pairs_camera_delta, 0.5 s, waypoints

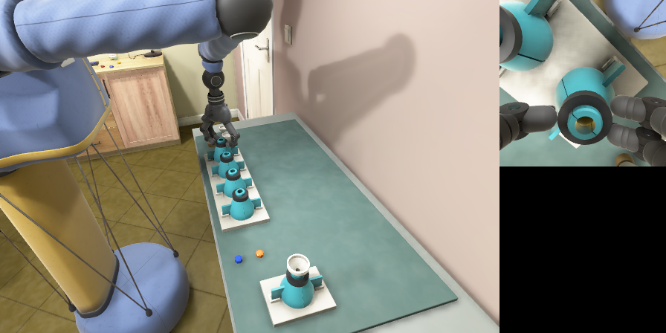R -110 -88 1139, 6 82 57, -81 -29 51, 47, tips 0 -35 158, 15 35 160, -15 34 161. Base. Camera 668, -6 -82 -58

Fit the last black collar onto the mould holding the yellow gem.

position x=-3 y=-18 z=-10 grip=+1 thumb thumb_x=+0 thumb_y=+0 thumb_z=+1 index index_x=+0 index_y=+0 index_z=+1 middle middle_x=+0 middle_y=+0 middle_z=+0 | base forward=+0 left=+0 turn_left=+0.0
